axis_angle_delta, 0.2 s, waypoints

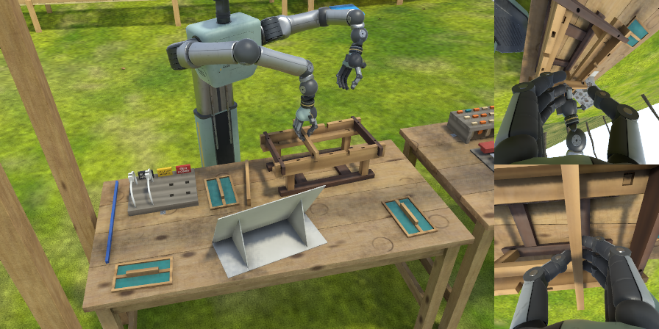R 465 135 227, -1 -5 -100, -34 -94 5, 10, tips 0 -14 144, 23 14 146, 0 13 146, -23 13 146. L 449 405 378, 30 -50 -81, 95 9 30, 33, tips 0 27 145, 23 -25 146, 0 -24 146, -23 -25 147. Base. Camera 1688 -946 1251, -69 43 -59, 56 82 -6

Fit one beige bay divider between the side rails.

right position: 0.1 -0.1 -0.1; gripper: 0.0; thumb: 0.0 2.6 -1.4; index: 0.0 -1.7 -0.7; middle: 0.0 -1.6 -0.7; ring: 0.0 -1.8 -0.8
left position: 0.0 0.0 0.0; rotation: 0.99 0.03 -0.10 0.1; gripper: 3.4; thumb: 0.0 0.0 0.0; index: 0.0 0.0 0.0; middle: 0.0 0.0 0.0; ring: 0.0 0.0 0.0
base: 0.0 0.0 0.0
